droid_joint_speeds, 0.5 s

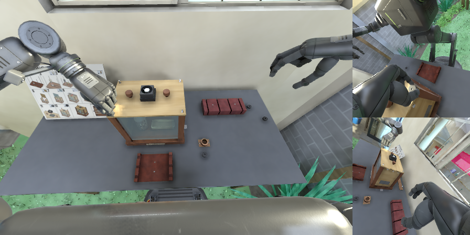R joints 105 90 -80 109 124 -69 -34, 382 -343 372, 12 17 -98, 56 80 21, 61, tips 15 9 125, 24 84 125, 6 84 126, -10 40 66, -22 39 60. L joints 90 62 -78 108 128 -89 -74, 347 221 274, 0 -1 -100, 54 84 -1, 6, tips 23 -33 123, 15 -62 125, 7 -45 63, -10 -43 56, -22 -42 51. Torso joints 285. Base. Head -2 54. Camera 85 -3 622, 55 -2 -83, -3 -100 0

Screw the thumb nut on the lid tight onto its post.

[0.00, 0.00, 0.00, -0.01, 0.00, 0.00, 0.00, 0.37, 0.000, 0.000, 0.000, 0.000, 0.000, 0.000, 0.000, 0.000, 0.000, 0.000, 0.000, 0.000, 0.000, 0.000, 0.000, -0.01, -0.09, 0.01, -0.07, 0.01, -0.16, -0.17, 1.00, -0.004, 0.001, 0.002, -0.001, -0.001, 0.002, 0.000, 0.000, 0.000, 0.000, 0.000, 0.000, 0.000, 0.000, 0.000, 0.000, 0.000, 0.000, 0.000, 0.00, 0.00]
